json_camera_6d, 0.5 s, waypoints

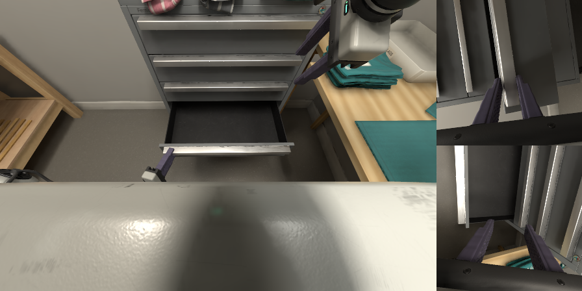R 201 -191 348, 2 -3 100, 4 -100 -3, 59. L -214 35 671, 26 -75 61, 0 63 77, 28. Base. Head 0 62. Camera 1147, 0 -47 -88
{"right": {"position": [0.201, -0.191, 0.348], "rotation": [-0.999, -0.041, 0.017, 0.040, -0.999, -0.034], "gripper": 0.059}, "left": {"position": [-0.214, 0.035, 0.671], "rotation": [0.965, 0.202, -0.166, 0.001, 0.634, 0.773], "gripper": 0.028}, "base": [0.000, 0.000, 0.000], "head": [-0.001, 1.081]}

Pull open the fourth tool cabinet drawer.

{"right": {"position": [0.201, -0.190, 0.347], "rotation": [-0.999, -0.041, 0.016, 0.041, -0.999, -0.035], "gripper": 0.059}, "left": {"position": [-0.211, 0.039, 0.662], "rotation": [0.964, 0.205, -0.171, -0.001, 0.644, 0.765], "gripper": 0.000}, "base": [0.000, 0.000, 0.000], "head": [-0.001, 1.081]}
